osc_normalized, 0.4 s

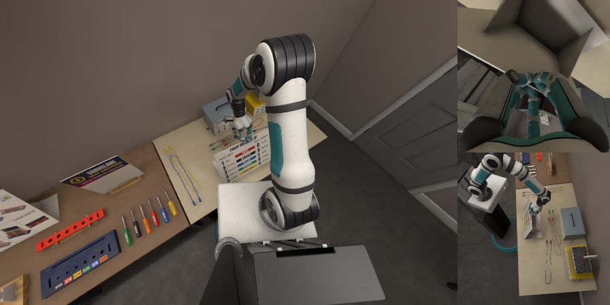R 444 62 1070, -46 -21 -86, 15 -98 16, 6, tips 0 -11 146, 9 -4 145, 7 7 145, -8 9 146, -12 -3 146. Base. Camera 6 183 1792, 45 -3 -89, -7 -100 0

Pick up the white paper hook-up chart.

[-0.006, -0.006, 0.015, 0.000, 0.006, 0.007, 1.00, 0.000, 0.000, 0.000, 0.000, 0.000, 0.000, 0.000, 0.000, 0.000, -0.003, 0.006, 0.003, 0.000, 0.000, 0.000, 0.000, 0.000, 0.000]
